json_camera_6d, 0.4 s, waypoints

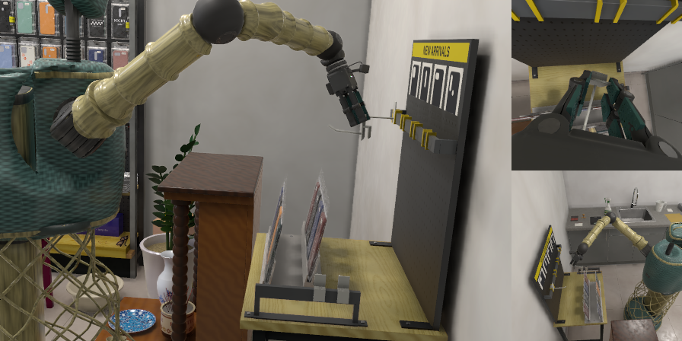R 302 -155 1623, 39 92 0, -42 18 -89, 29. Base. Camera 717, 5 -97 -23
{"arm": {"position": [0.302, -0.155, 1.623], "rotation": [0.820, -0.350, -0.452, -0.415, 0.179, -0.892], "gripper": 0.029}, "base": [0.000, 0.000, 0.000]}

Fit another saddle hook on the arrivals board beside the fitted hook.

{"arm": {"position": [0.417, -0.244, 1.696], "rotation": [0.890, -0.413, -0.193, -0.106, 0.224, -0.969], "gripper": 0.020}, "base": [0.000, 0.000, 0.000]}
